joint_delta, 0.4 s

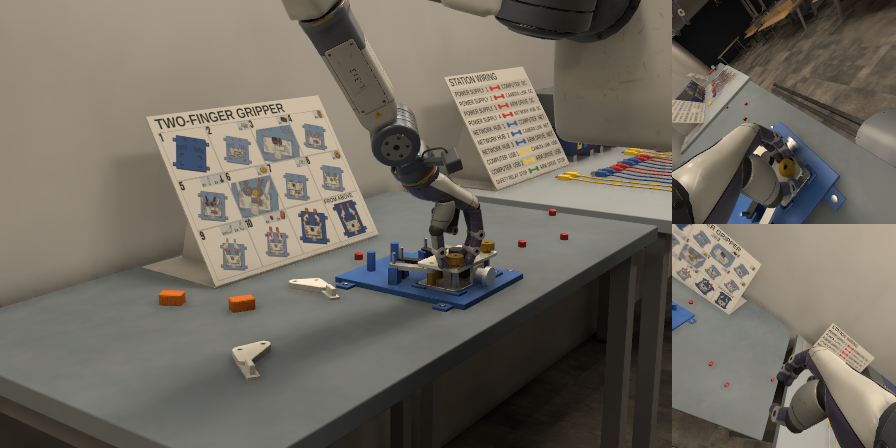R joints 64 124 -63 125 101 -49 5, 340 -500 1130, 0 0 -100, 100 0 0, 33, tips 15 23 124, 24 71 125, 7 70 125, -10 40 66, -21 39 60. L joints 104 7 -145 111 -137 -2 -141, 359 -27 864, 0 0 -100, 20 98 0, 30, tips 15 -24 124, 24 -69 125, 6 -69 125, -10 -41 59, -21 -40 53. Torso joints 756. Base. Camera -401 1024 1233, 67 -70 -24, -72 -69 -2

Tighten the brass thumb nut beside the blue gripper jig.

R499500502502499499503500t500500500r500500500l501500499 L467553549526504583506501t500500500i500499500m501500500r500499505l500500504
